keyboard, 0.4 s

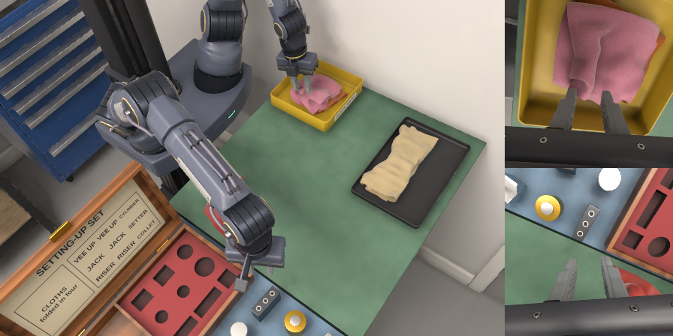R -78 909 351, 0 100 0, -99 0 15, 30. L 45 1020 963, 13 99 -10, 87 -16 -46, 30. Camera 1091, -9 83 55, 99 10 0

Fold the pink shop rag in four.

L> d1 f13 s1
